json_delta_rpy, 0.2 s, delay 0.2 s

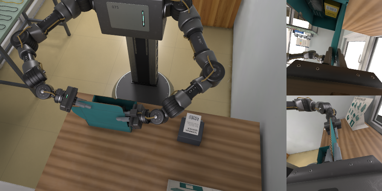R 601 -95 257, -1 94 -34, 100 1 0, 2. L 600 44 183, 1 -94 -34, 100 1 0, 15. Base. Camera 1086 312 1239, -50 -14 -85, -20 98 -5

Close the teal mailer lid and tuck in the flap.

{"right": {"grip": 0.00}, "left": {"position": {"x": -0.3, "y": -0.3, "z": -0.2}, "grip": 0.00}}
